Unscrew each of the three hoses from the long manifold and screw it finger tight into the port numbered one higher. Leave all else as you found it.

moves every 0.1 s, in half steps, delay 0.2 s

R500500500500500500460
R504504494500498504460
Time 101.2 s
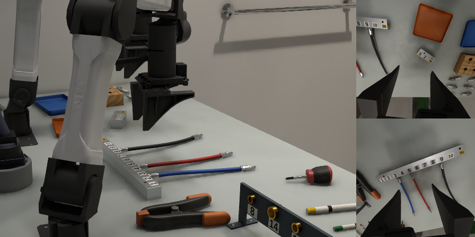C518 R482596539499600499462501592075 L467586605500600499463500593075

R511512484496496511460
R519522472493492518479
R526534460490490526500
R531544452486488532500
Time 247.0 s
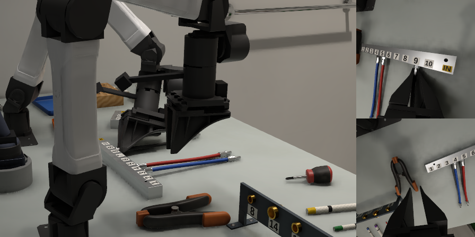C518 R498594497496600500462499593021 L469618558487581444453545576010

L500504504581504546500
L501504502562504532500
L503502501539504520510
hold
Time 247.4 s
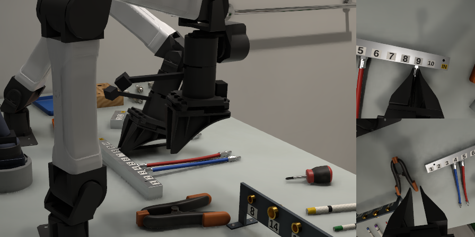C518 R498594497496600500462499593021 L468619559460591487449489586010

hold
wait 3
L501496497497500497500
L503488497484498487500
L504488494452496469500
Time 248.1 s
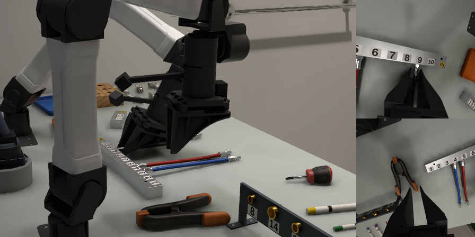C518 R498594497496600500462499593021 L469619559455589498451478584020

L502486495415496449500
L504488498393496437500
L503490497388498433500
L500492496412500447500
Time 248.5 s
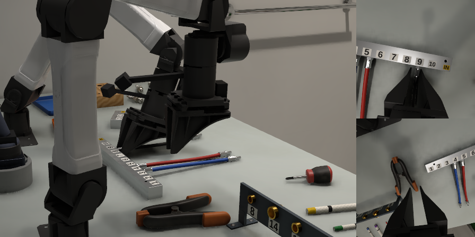C518 R498594497496600500463499593021 L469618558472590468448514584020

L497492497444500465486
L500490500471500482500
hold
hold
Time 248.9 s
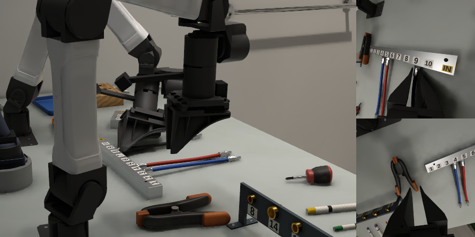C518 R498594497496600500462499593021 L469618558495571429459563566010

L497490497
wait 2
L498500494503500501500
L496510495515500509500
L497514499549500529500
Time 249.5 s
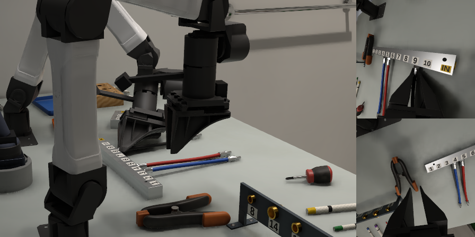C518 R498594497496600500463499593021 L469618558496569428460565565010

L496514502586502548500
L495512504611502561500
L496508506615500564500
L496506506590500548500
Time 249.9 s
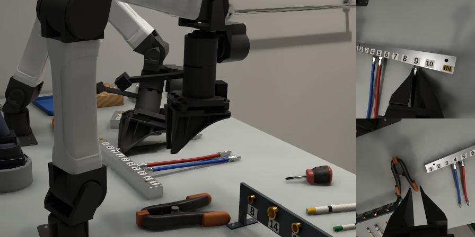C518 R498594497496600500463499593021 L469619558482586452451534580010

L499502503558500529510
L502492499522500510509
L505482496491500495500
L507486495454500474500
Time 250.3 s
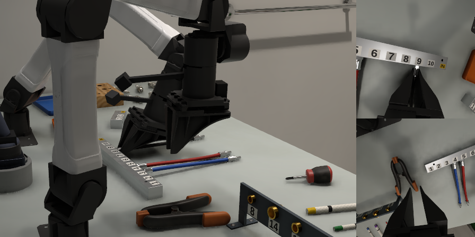C518 R498594497496600500463499593021 L468619559458591496449480584019

L507488497417500453500
L506488499391498438500
L506488499389498435500
L503490497412498447500
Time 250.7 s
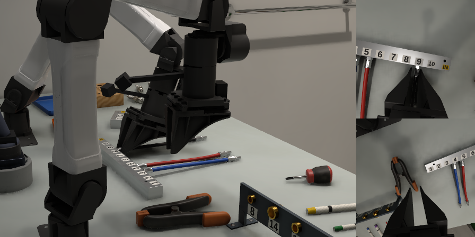C518 R498594497496600500463499593021 L469618558471590468448513585019

L497494497444500465487
L497502499478500485500
L497508499505500502500
L496512500545500524500
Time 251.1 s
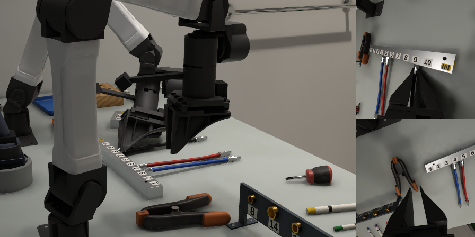C518 R498594497496600500463499593021 L470617558495571430458563566010

L496512502585502546500
L494512502611502561500
L493510503616502563500
L495506504592502547500
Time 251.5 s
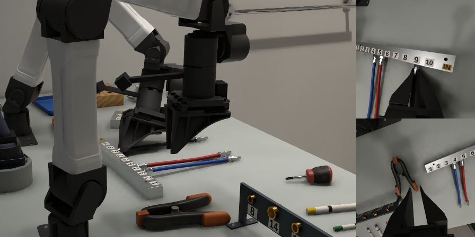C518 R498594497496600500463499593021 L469618558482586452451535580010

L496504502559500531510
L499496498523500512509
L500488496494500496500
L501490493454502474500
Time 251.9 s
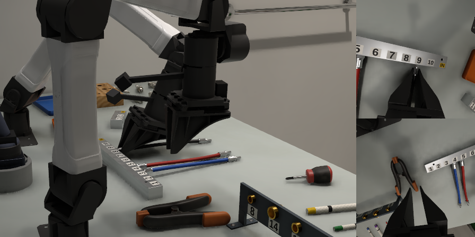C518 R498594497496600500463499593021 L469618559458591495449481584020

L502490495417500453500
L504490500391498438500
L509490501389498435500
L504492498414500448500
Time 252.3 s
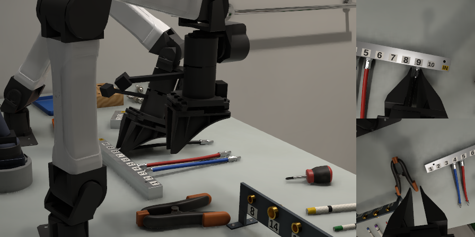C518 R498594497496600500463499593021 L469618558472590468448514585019

L499494498444500465487
L499500503478500485500
L497508503507500501500
L497510503547500523500
